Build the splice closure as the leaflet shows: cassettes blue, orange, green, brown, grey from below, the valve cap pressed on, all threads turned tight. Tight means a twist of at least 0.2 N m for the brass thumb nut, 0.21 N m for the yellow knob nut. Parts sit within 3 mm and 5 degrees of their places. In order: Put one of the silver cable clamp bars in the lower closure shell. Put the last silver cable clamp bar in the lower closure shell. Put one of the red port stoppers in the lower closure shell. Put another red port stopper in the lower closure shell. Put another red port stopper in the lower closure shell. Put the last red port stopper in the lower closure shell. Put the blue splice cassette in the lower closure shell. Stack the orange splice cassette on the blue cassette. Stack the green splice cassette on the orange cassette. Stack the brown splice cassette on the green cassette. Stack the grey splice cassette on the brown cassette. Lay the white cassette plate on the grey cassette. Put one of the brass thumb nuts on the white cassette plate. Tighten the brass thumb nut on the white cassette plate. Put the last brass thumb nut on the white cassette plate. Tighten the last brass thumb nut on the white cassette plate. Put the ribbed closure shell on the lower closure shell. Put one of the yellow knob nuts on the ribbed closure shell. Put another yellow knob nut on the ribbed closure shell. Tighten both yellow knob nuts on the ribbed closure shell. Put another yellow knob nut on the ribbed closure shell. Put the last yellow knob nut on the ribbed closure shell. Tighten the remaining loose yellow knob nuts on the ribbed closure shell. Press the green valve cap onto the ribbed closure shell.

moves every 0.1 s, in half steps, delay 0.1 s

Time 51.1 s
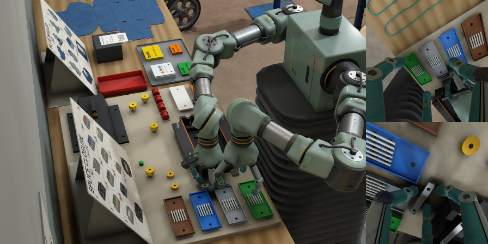C539 R513817563502600493485507599036t500474647i522513647m478513647e515742636 L533784530500600500403500475090t500553647i546474646m454474646e592738495

Rt500502499i497498499m504498499
Rt500505497i493495496m508495496
Rt500509495i490493494m511493493
Rt500510496i489493494m512493494
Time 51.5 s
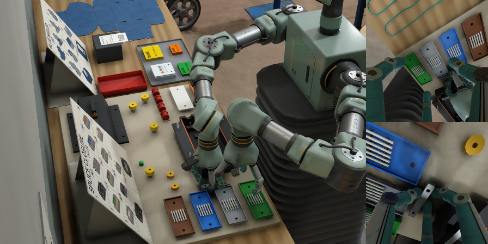C539 R513818563502600493485507599016t500482646i512508645m488508645e515744636 L533784530500600500403500475090t500553647i546474646m454474646e592738495

R501496504i492494496m508494496
Rt500510496i497495498m503494498
Ri499495499m500494499
Ri499494499
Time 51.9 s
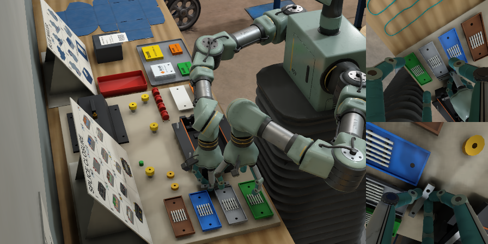C539 R513818563502600493485508599010t500482646i508508643m492508643e515744636 L533784530500600500403500475090t500553647i546474646m454474646e592738495

R501488502t500509496i496495497m504495497
R502474506 L497500505
R499444523 L480520510
R496418547500498500500 L457548515
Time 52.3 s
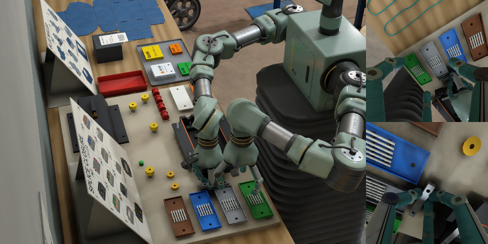C539 R513814563502600493485507599010t500482646i508508643m493508643e515741637 L532785530500600500403500475090t500553647i546474646m454474646e591739496

R489394574500496500500e467430571 L425580523
R487384594500496500500e465426590 L408598528500498500500
R485390614500494500500 L412596527
R483406629 L432576523
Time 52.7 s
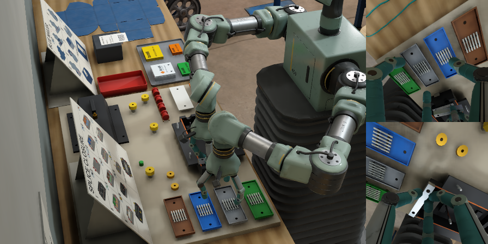C539 R510795578501600492482508598010t500482646i507508643m493508643e508728653 L517801535501600500403501474090t500553647i546474646m454474646e578747501

R482438644502494499500 L460544514
R480468653502494499500
R481504656501494497500
R480532653501494497500
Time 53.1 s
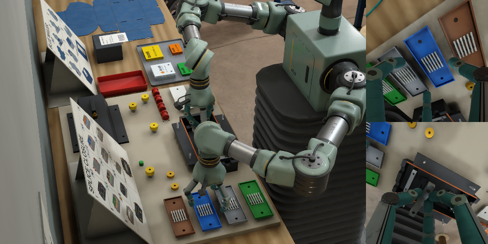C539 R506788604501600492478508597010t500482646i507508643m493508643e503721679 L512807536501600500403501474090t500553647i546474646m454474646e574750503

R480562644501494497500
R480580632502494499500
R485578607
R491562578500496500500
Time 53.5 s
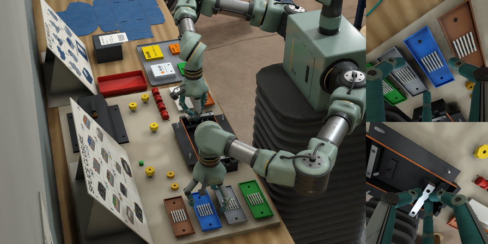C539 R503801628502600493475508597010t500482646i507508643m493508643e502729702 L512807536500600500403500474090t500553647i546474646m454474646e574750503

R495534545
R500514521
hold
hold
